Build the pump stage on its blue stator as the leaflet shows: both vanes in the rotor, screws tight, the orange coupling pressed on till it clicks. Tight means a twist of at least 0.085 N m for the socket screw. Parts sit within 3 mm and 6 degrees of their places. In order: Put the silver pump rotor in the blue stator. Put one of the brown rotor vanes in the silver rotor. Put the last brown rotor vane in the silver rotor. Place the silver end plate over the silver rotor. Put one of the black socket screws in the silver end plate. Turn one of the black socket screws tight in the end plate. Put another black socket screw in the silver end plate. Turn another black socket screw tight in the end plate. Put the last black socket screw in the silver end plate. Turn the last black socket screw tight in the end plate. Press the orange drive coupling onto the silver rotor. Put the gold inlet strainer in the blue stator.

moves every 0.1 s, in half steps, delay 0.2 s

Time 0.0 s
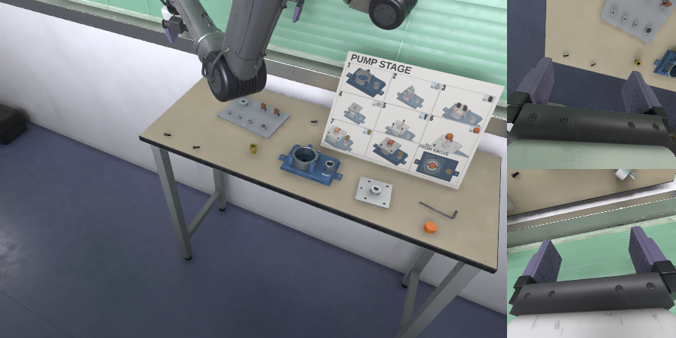C546 R523625536486599495411489544094e594598492 L456622487507597523593503462094e491597407

hold
B500500502
B501500508
B503500516
B504500525
B505500533
B506500540
B508499547
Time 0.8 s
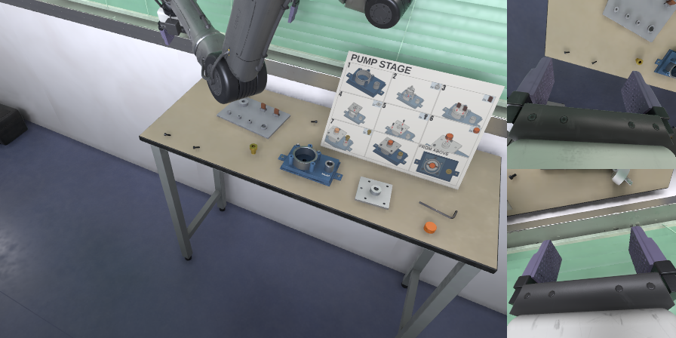C546 R518625535486599494409489541094e591598494 L453622484506597524594503466094e491597405

B510499555
B511499562
B512498567
B512497572
B513496577
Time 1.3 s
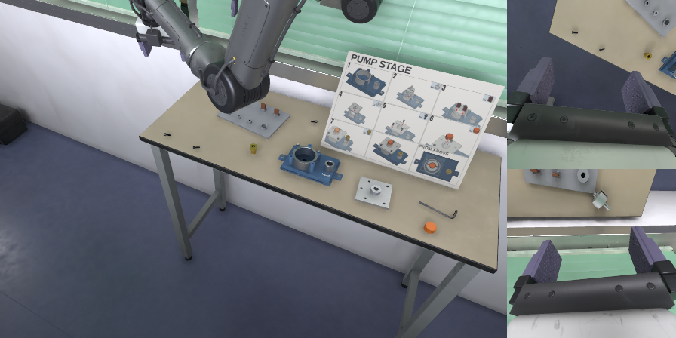C546 R495625530487599492404489524094e574598503 L440622468501597524599503483094e491597397

B514495581
B515495584
B516494586
B515492588
B514490588
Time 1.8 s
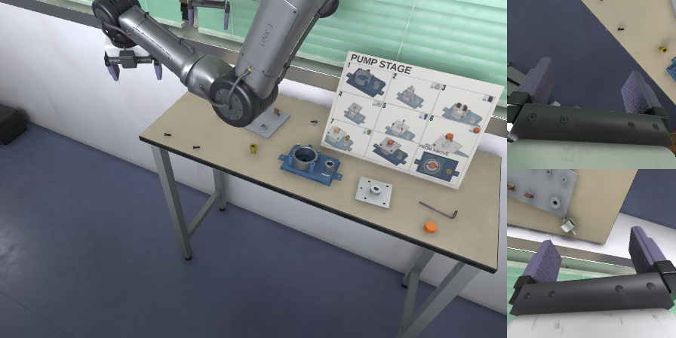C546 R463625517490599489401490497094e546598512 L427622443495597524599503511094e496597388

B514490588
B513490587
B512489586
B511489583
B510489580
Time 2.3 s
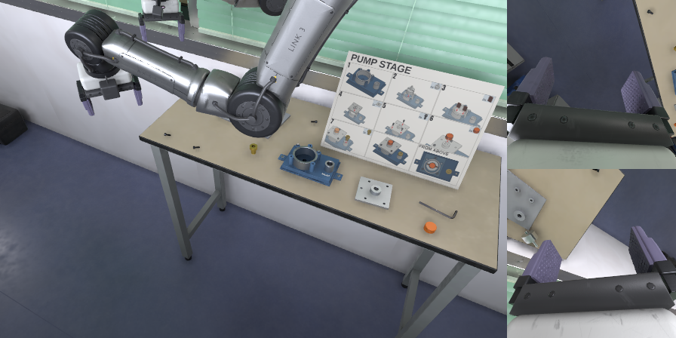C546 R432625494494599486406489466094e513598516 L421622412488597521591503541094e503597381

B508489576
B507489571
B506490566
B505491560
B504492554
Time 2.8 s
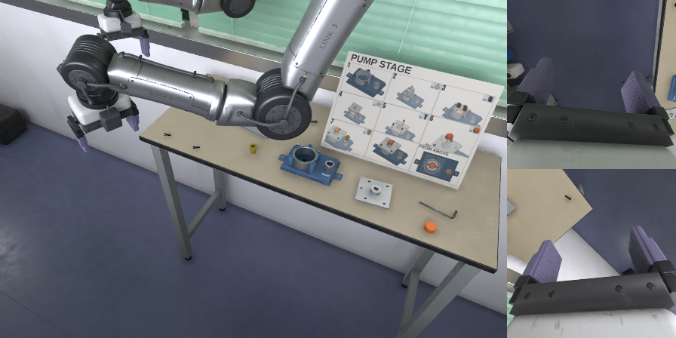C546 R413625468498599485420490442094e485598512 L425622387482597517576503565094e513597380

B503493546
B502494538
B501496530
B501497523
B501498515
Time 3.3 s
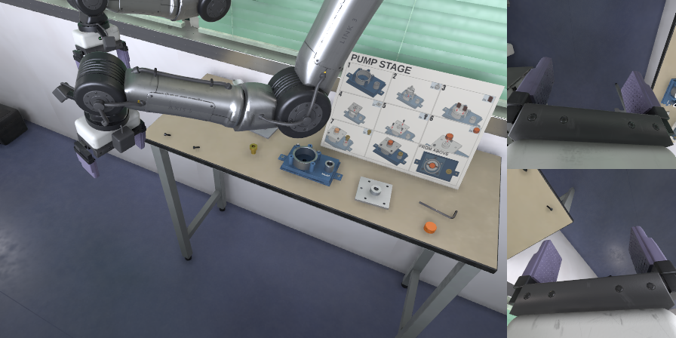C546 R406625450501599485431490428094e468598506 L432622372480597513563503577094e520597381

hold
hold
hold
hold
hold
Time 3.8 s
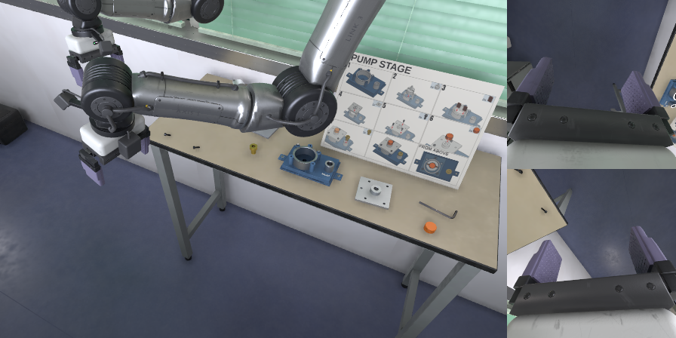C546 R405625445501599485435489425094e464598504 L435622369479597512560503580094e522597382

R510506509499482502478
R519512520500462506500
R530520535502440509500
R536526541501426511500
R541528547501418513500
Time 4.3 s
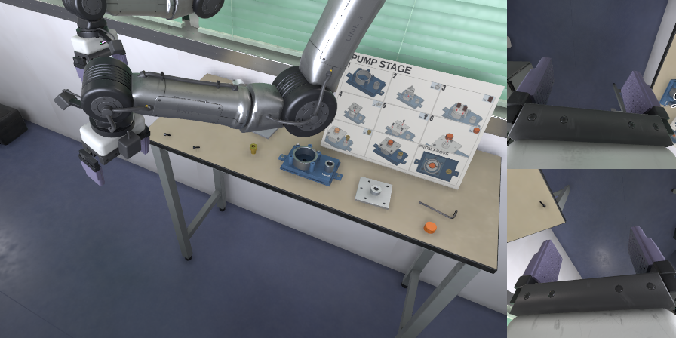C546 R407626448501599485449488415088e465596508 L435622369479597512560503580094e522597382

R543528547501416513500
R543528545501414511500
R543528545501414511500
R543528547501416511500
R543528547501416511500
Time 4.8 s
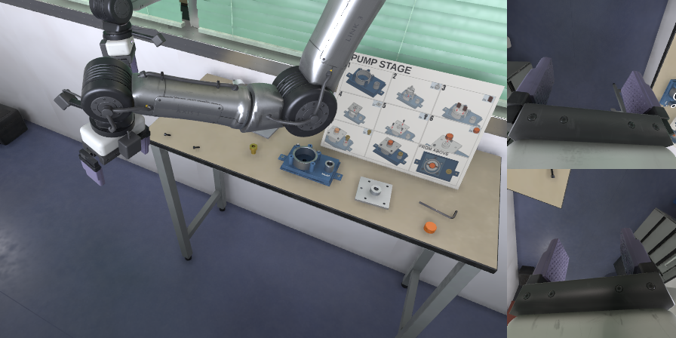C546 R418634459501599487521488403072e463583531 L435622368479597512560503580094e522597382

R542530545502416509500
R542530545502414509500
R541528547502414509500
R543526547502416509500
R543528547502416509500
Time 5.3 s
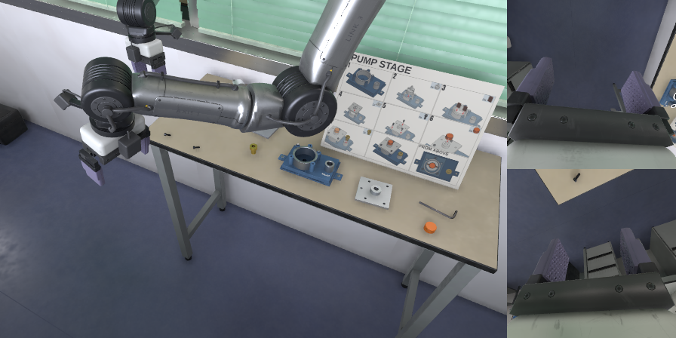C546 R429641471501599489583493445072e453566547 L435622368479597512560503580094e522597382

R543530545500416508500
R542528545500414506500
R543528545502414507500
R543528547502414507500
R543528545502416507500
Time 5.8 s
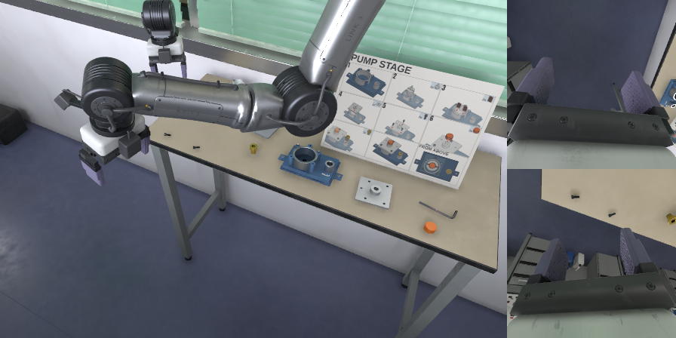C546 R440648483501600491598501518072e441553552 L435622369479597512560503580094e522597382

R541528547502416507500
R542528545502416507500
R543528545502414507500
R543528545501414504500
R543528545501416504500
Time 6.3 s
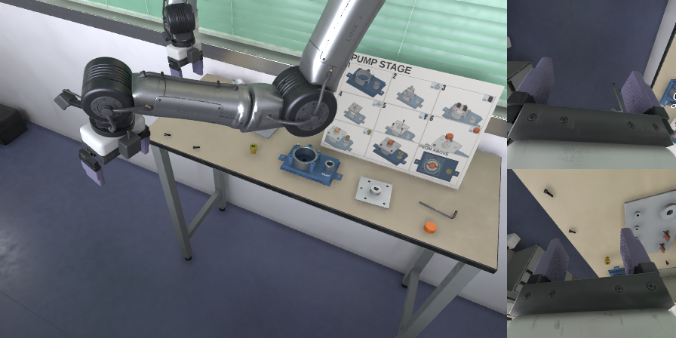C546 R450656495500600493559505581072e433550551 L435622369479597512560503580094e522597382

R541528547503416505500
R543528545503416505500
R543528545503414505500
R543528545501414502500
R543528545501414502500
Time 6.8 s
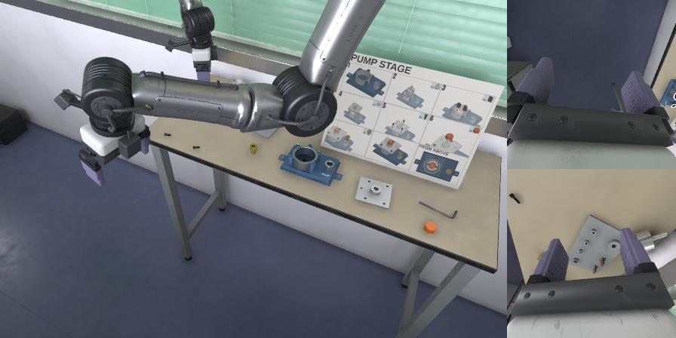C546 R462663507500600495487505599072e431552549 L435622368479597512560503580094e522597382

R541528547503416503500
R542528545503416503500
R543528545501416502500
R543528545501414502500
R543528547503414503500
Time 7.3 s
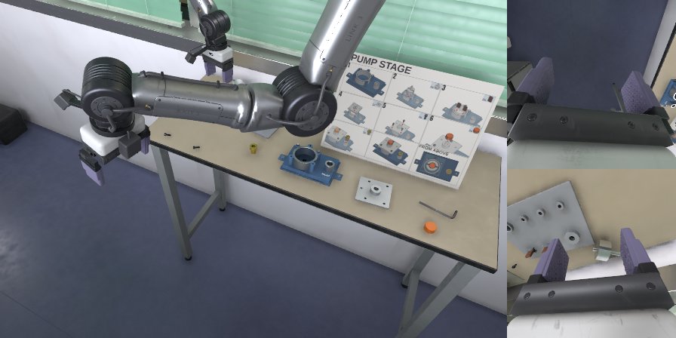C546 R472670519500600497422502562072e432557547 L435622368479597512560503580094e522597382

R542528545504416501500e522526489
R543528545502416501500
R542528545502418501500
R533524536502430501500
R524516527502450501500
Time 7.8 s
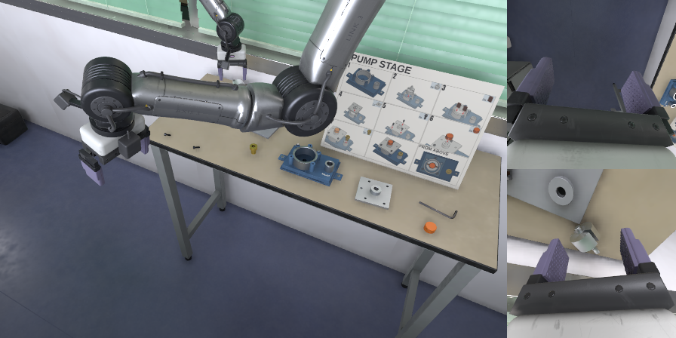C546 R484678531500600499400500491072e438564544 L435622369479597512560503580094e522596382

R512508516502474501500
hold
hold
R501500498500500500500
hold
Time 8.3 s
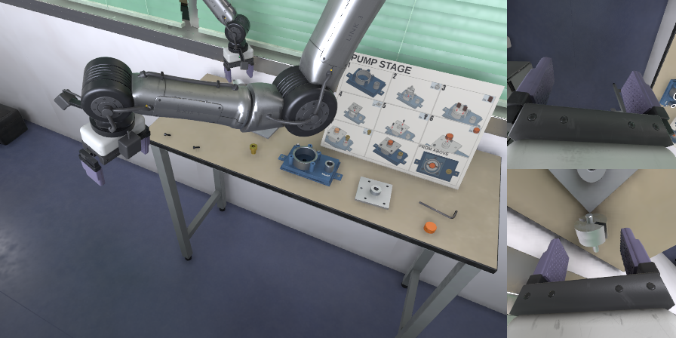C546 R488681535500600500408500461072e441568542 L435622368479597512560503580094e522596382

R502502501
R502510501
R502522501501500498500
R501540498
R500554500
R501558498
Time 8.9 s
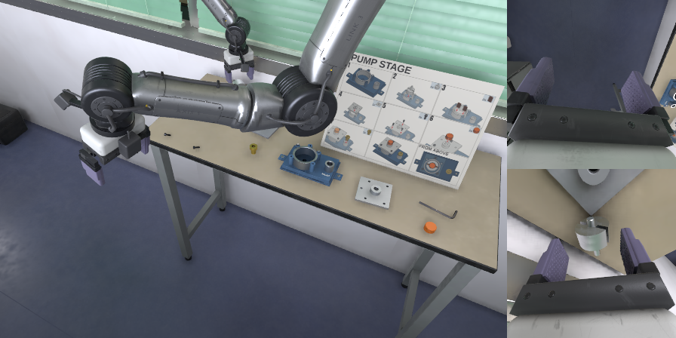C546 R488684535500600500408500460072e442570541 L435622369479597512560503580094e522597382

R501552498
R500536500
R500520500
hold
hold
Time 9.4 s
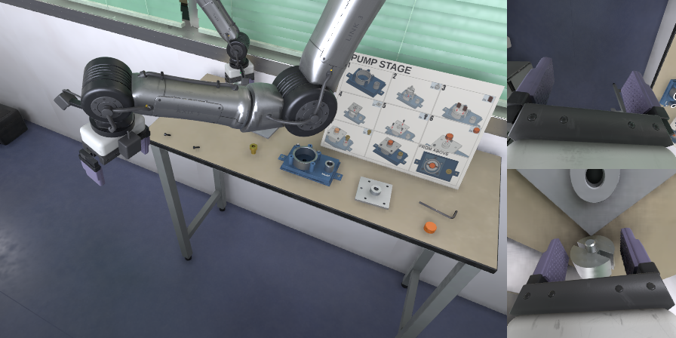C546 R488696535500600500408500460072e449578535 L435622368479597512560503580094e522597382

hold
R499500502500500500460 L500500500500500500460
R499500502500500500460 L500500500500500500460
R500500500500500500460 L500500500500500500460
R502500501500500500460
R500500500500500500460
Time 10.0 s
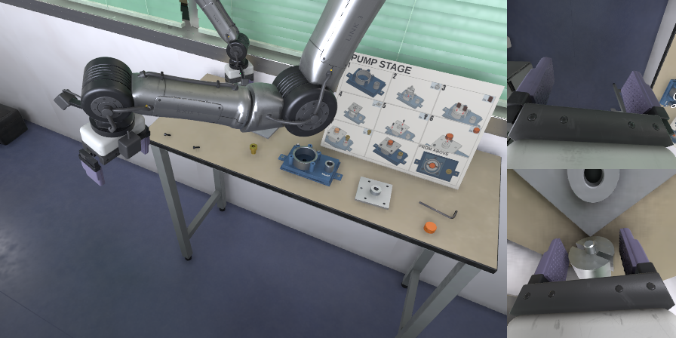C546 R488697535500600500408500460065e450578535 L435622369479597512560503580094e522597382

R500500500500500500460 L500500500500500500460
R500500500500500500490 L500500500500500500460
R500500500500500500490 L500500500500500500468
R500500500500500500490
hold
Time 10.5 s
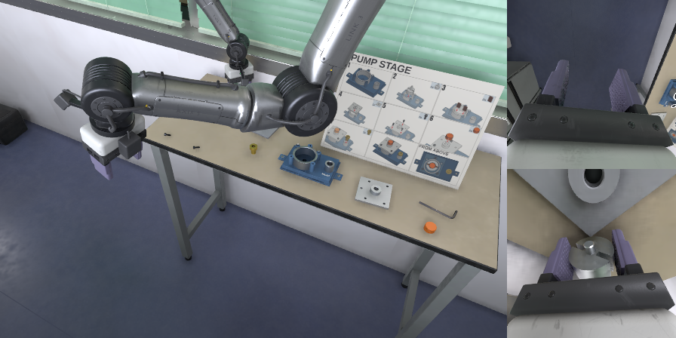C546 R488697535500600500408500460052e450578535 L435622368479597512560503580054e522597382

hold
hold
R500498500 L503500505
R502490499501502498500 L516504523501504498500
R505480495502506494500 L533506546502508499500
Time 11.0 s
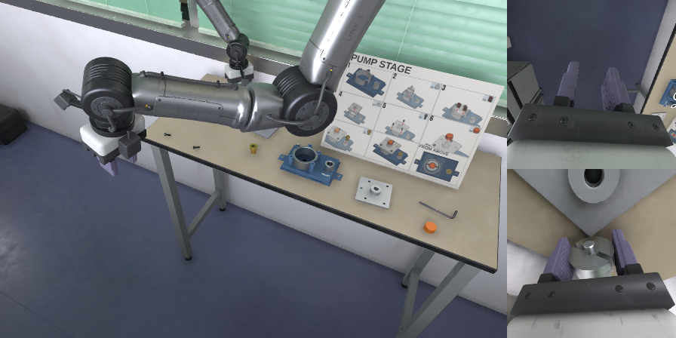C546 R488697535500600500408500460052e450578535 L435622369479597512560503580034e522597382

R511466489506518485500 L554512575505512497500
R517454478513530477500 L567514593505516497500e562522544
R525454463522544467500 L573516603505518497500e570520546
R533458457528552460500 L573516603505518495500e570516546
R534462451535556458500e426514444 L573516603507516496500e568512548
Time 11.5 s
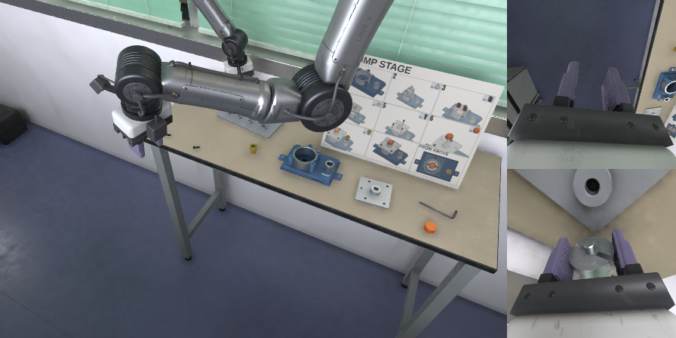C546 R491689532513599505404514476052e443575536 L447624385482597517567500574034e531600389

R534460453540556459500 L574514601507516496500e568508546
R530462452544552462500 L569514596507516498500e565504543
R529462456545546465500 L564514590507516498500e560500537
R526466458546540467500 L561512586507514498500e557498534
R526466458550536470500 L560510583505514497500e555496532
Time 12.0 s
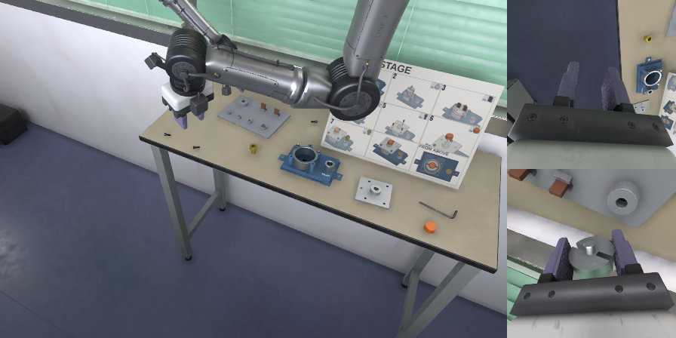C546 R499680520551583520416544531052e426578523 L465628411487596524577494563034e548603401

R526468459551534473500e487518451 L560512583504514499500e554494531
R527464456557532472500e509514484 L564514590506516500500e557492533
R531458455564534470500 L572516601509516498500e561488534
R533454447571530470500 L575514604509516498500e561484534
R532454445575526469500 L576514606509518498500e559482533
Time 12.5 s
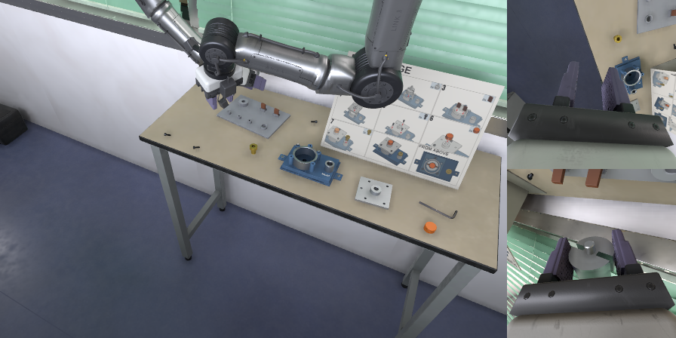C546 R506671509578554532443537574052e420582509 L481631433492595530585491552034e563602410

R530454444579520470500 L576514606508518500500e558482531
R530452446579514470500 L576514608508518500500e554480530
R527454447576506473500 L576514606508516500500e550478528
R524458451569500476500 L576514606508516500500e544478527
R518468464555498480500 L568512592508514500500
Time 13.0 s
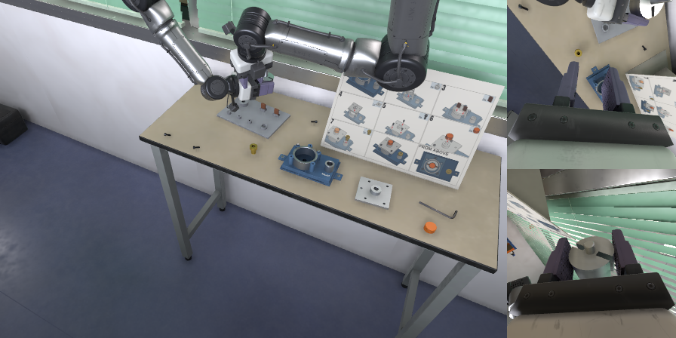C546 R514660495593507537464490593052e426590501 L500635460498593537592487538034e578597418

R513478475537498485500 L552508573508512500500
R506488487521498491500 L527504543
L510502517502504501500
hold
L499500498500500500500
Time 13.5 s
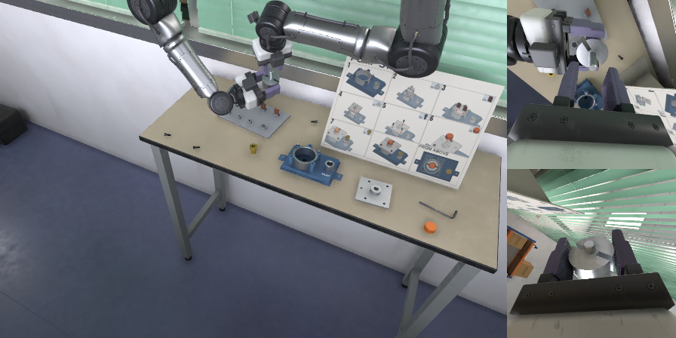C546 R517654488591481536459462583052e433595493 L513637479501591542595486528034e586593424

L500500500
L501506502
L500516506
L501528511501498498500
L500540516e489504501
L501542517501498498500e487504501
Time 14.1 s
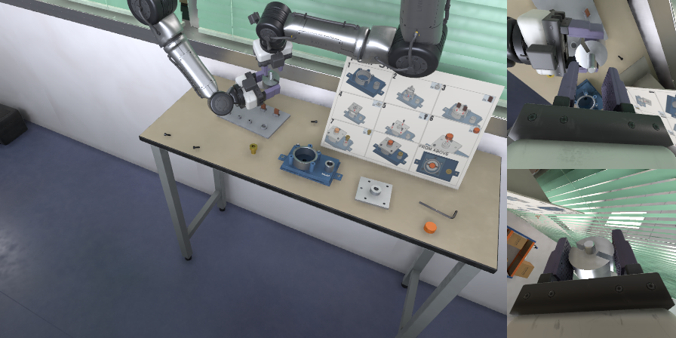C546 R517654488591482536459462583052e434595493 L513638479501591542595486528034e586593424

R500498500 L500536515
L501524511
L502516509
hold
hold
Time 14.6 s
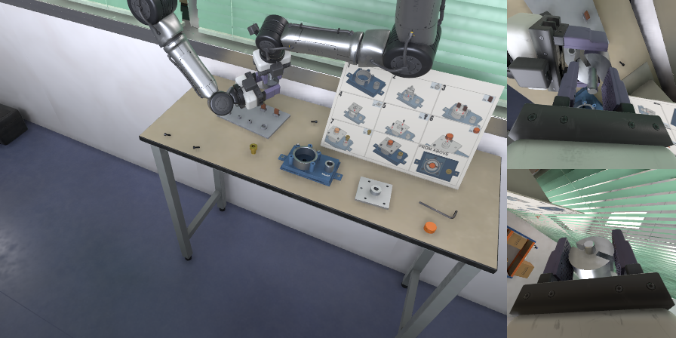C546 R517654488591482536459462583052e434595493 L513647483502590543594484529034e584593425

L500500500
hold
L500500500500500500466
hold
hold
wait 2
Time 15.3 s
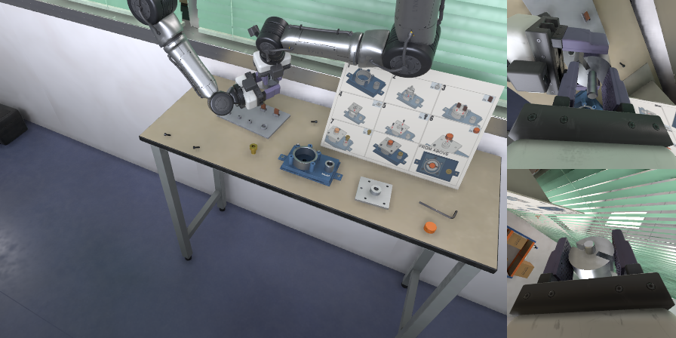C546 R517654488591482536459462583052e434595493 L514648483502590543594484529034e583593425

hold
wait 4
R502498501500500500520
hold
hold
hold
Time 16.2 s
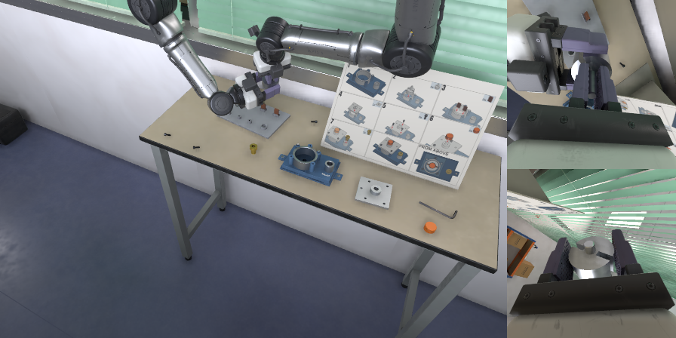C546 R517654488591481536459462583052e434595493 L514648483502590543594484529012e584593425

R500500500
hold
hold
hold
R492502498 L499486496
R474506491 L500450479
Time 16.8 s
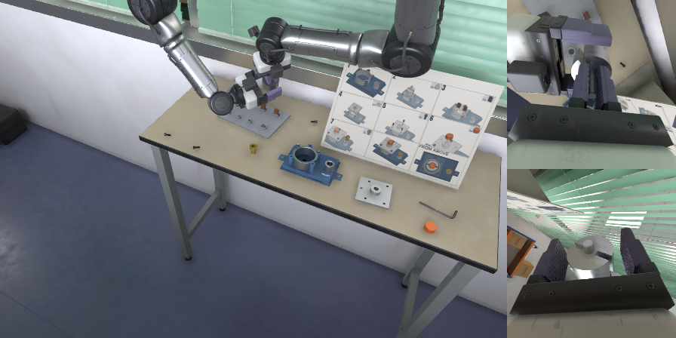C546 R517653488591481536459462583072e434595493 L514649483502591542594484529012e583593425

R458510488498498506500 L502434461500500500500e523498484
R458512503494498521500 L515468452494498500500e526500474
R462514525489496540500 L530522446485498500500e528500466
R455518550482492564500 L547560434478496498500e537496456
R448520554477490575500 L555574422473496499500e539494451
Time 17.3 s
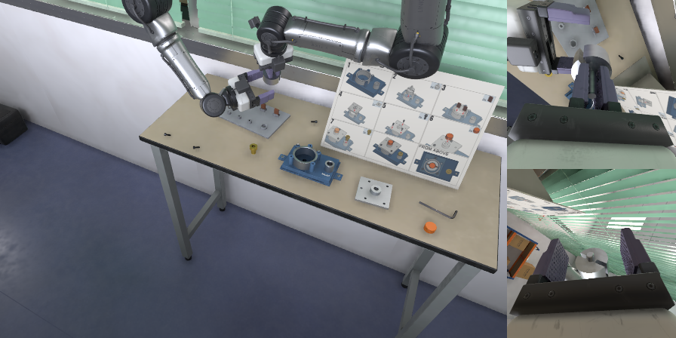C546 R511655487592488537461461583072e429593493 L514640477501591541594485530012e587593422

R450520546478492571500e422442518 L553572421473496499500
R455516542481494561500e440454500 L547560434477498500500
R458514538484494556500e454462502 L541554441479498500500
R457512536485494554500e472468519 L539550442481496501500
R461512535486494552500e491474547 L538550444482496499500
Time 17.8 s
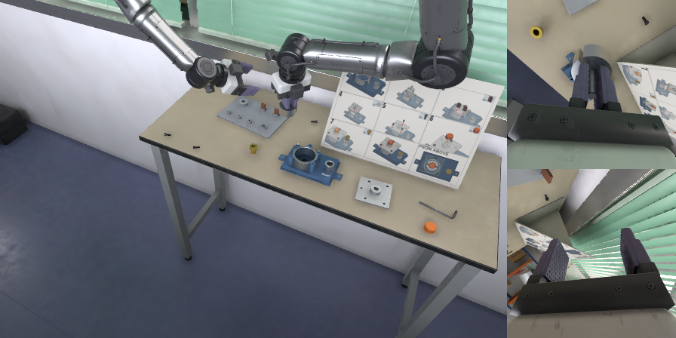C546 R499660499580545541478458588072e410580499 L527657459501598521593491535012e596592412

R461512535486494552500e512474576 L540546447484498500500
R454514539484492558500e528472595 L534544451484498500500
R445514543484490566500 L531536457485498500500
R443512542484492566500 L521526469489498501500
R451510534486494558500 L513512485
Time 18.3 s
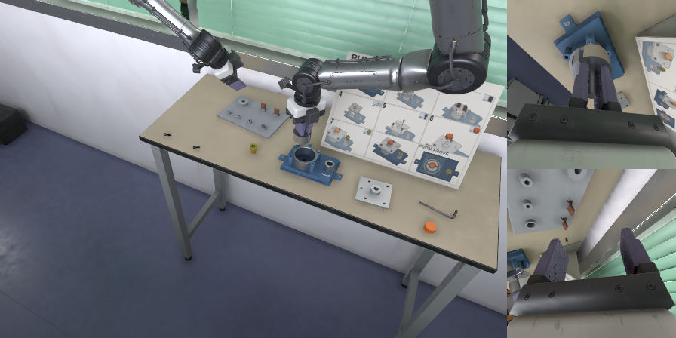C546 R488663508547580536492464593072e408572512 L537670445501600505592497538012e600590405

R464506523488494542500 L503500497
R480504513494496523500
hold
hold
hold
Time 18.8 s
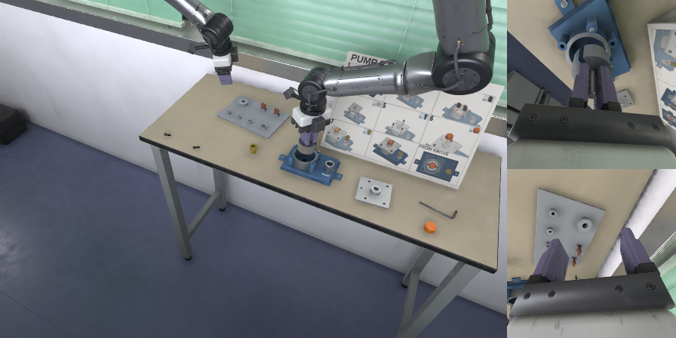C546 R478664515508596527501473596072e414569524 L540674441500600500592500539012e601590404

L500498500
hold
L499506498
L499514498
L499528496
L499536498499500502500
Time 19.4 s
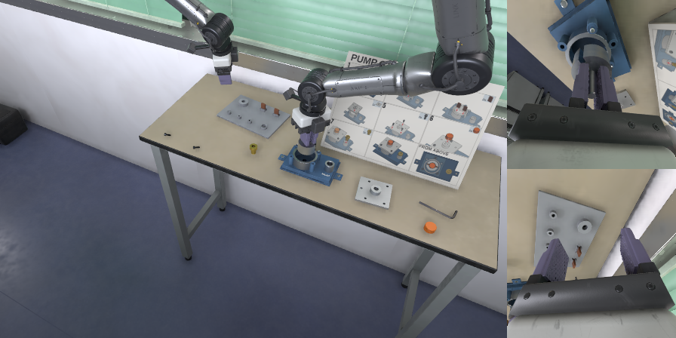C546 R478665515508596527501473596072e414569524 L539675441500600500592499539012e601590404

L501536498
L499526502
L502516501
L500508500e490504497
L500502500e493504496
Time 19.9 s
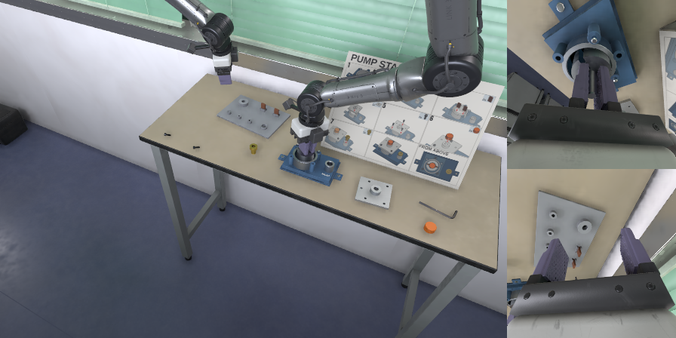C546 R478665515508596527501473596072e414569524 L539684441500600500592500539012e598592405

hold
hold
hold
L500502500
L500506500
L500508500
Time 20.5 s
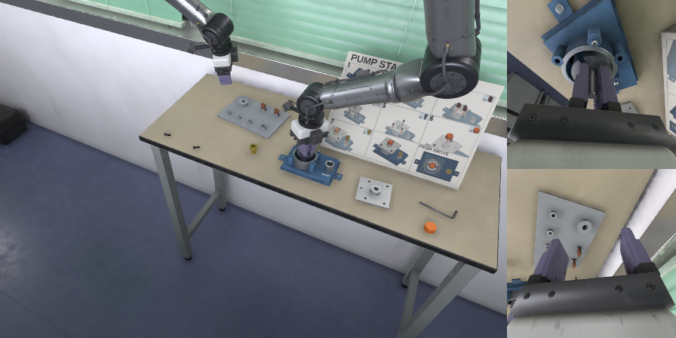C546 R478665515508596527501473596072e414569524 L539685441500600500592500539012e596592405

L500506500
hold
L500500500
hold
hold
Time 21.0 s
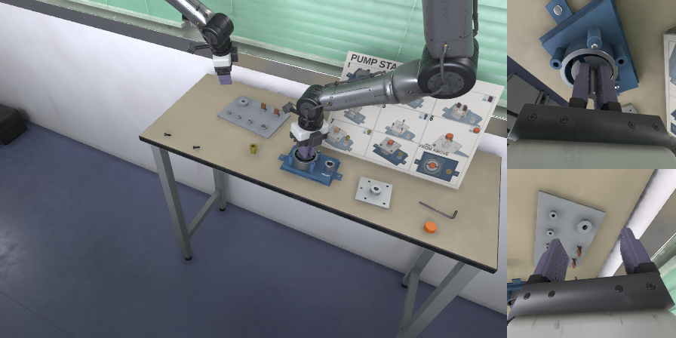C546 R478665515508596527501473596072e414569524 L539687441500600500592500539012e595593405

R500500500500500500460 L500504500498500499522
R500500500500500500460
R500500500500500500460
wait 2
R500498500500500500460
R500500500500500500461
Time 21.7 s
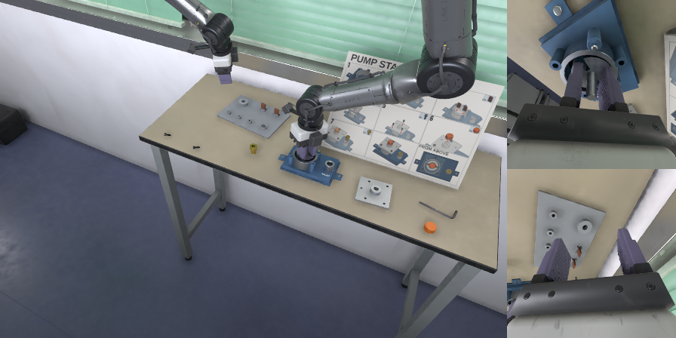C546 R478665515508596527501473596061e414569524 L539687441500600500592500539029e595593405

hold
hold
hold
hold
hold
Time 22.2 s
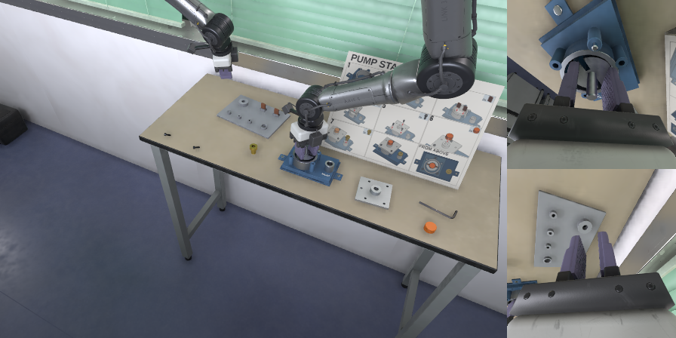C546 R478665515508596527501473596017e414569524 L539687441500600499592500539034e595593405

R511504497499504502500 L500490500
R532516490496512505500 L500472500
R562530478492522508500 L499450496
R590542467487532511500 L496428486499500502500e534484481
R606548461484538512500 L483424464500500506500e532486465
R611552458482540514500 L470436438499500510500e524490453
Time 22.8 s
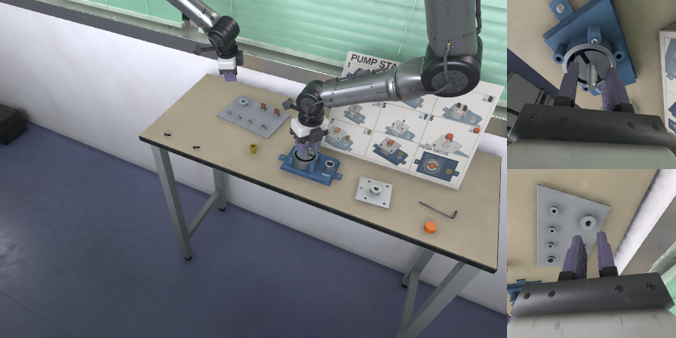C546 R484668513507597524509475596017e420573523 L539682441500600500592500539034e598591405

R609552458480540511500 L452458410498500514500e510496441
R609550460481540509500 L441476390498500516500e497502429
R595544464483536508500 L436486378497500518500e490502423
R577534470486528504500 L435488376497500520500e487500422
R547522480491518504500 L438490381497500520500e485498427
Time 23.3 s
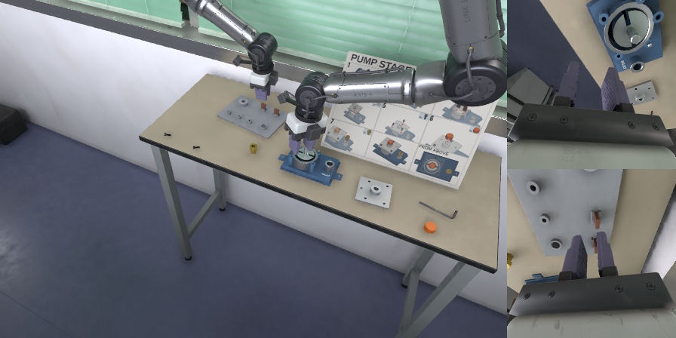C546 R511681503502600507544493590017e448587522 L530668424491600499592509539034e603590392

R521510493 L439490390497500518500e483496433
L451490407498500514500e486496444
L464494434499500510500e490496460
L481498464500500506500
L492498485
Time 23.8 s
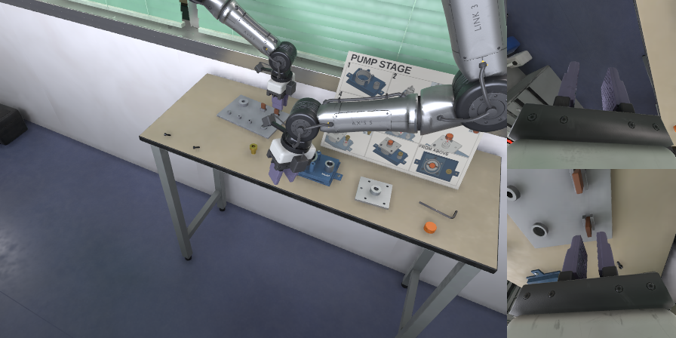C546 R523686499499600500556500583017e461591520 L515665395476597496589524539034e599589374

hold
hold
hold
R499512498501502498500
R497522497501504498500
R497526497
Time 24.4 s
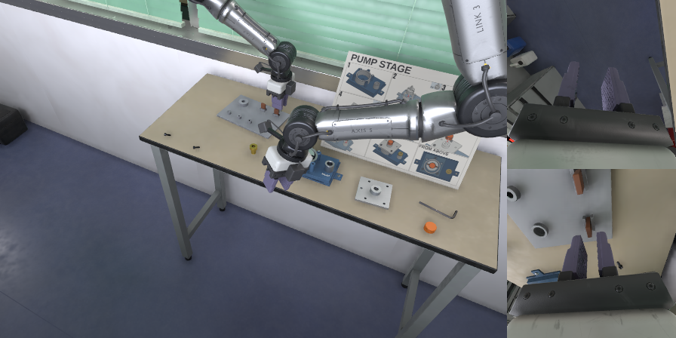C546 R523686499500600500556500583017e461591520 L513665390473596497588526539034e598589372

R498520499500502500500
R500512500
hold
hold
hold
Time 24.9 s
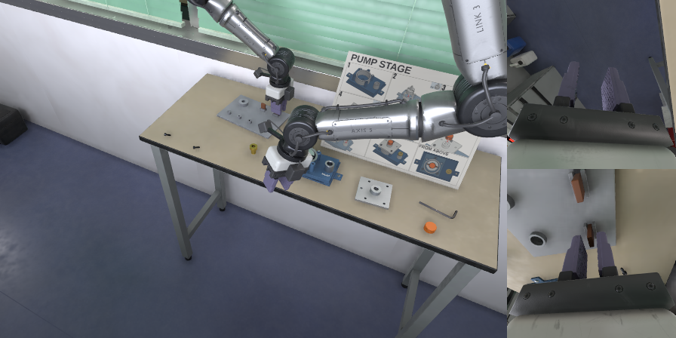C546 R522691498500600500558500582017e463592518 L513665390473596497588526539034e598589372

R499500502500500500483
hold
hold
hold
hold
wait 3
